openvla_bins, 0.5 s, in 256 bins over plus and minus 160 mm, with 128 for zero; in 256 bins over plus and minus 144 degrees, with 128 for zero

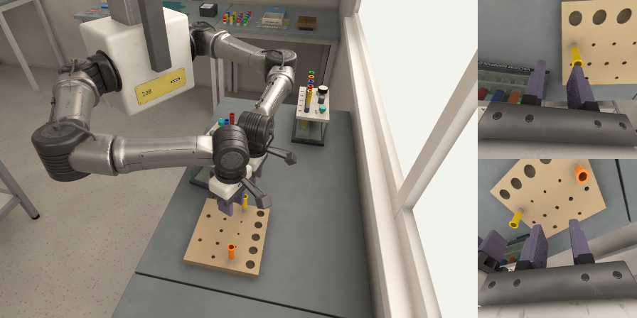R -19 107 712, -1 74 67, -59 54 -60, 32. L 37 51 843, -1 74 67, -43 61 -67, 31. Base. Camera 739, 1 -74 -67

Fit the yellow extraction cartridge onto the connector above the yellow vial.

128 197 133 128 132 131 87 115 155 127 128 129 129 85 128 128 128
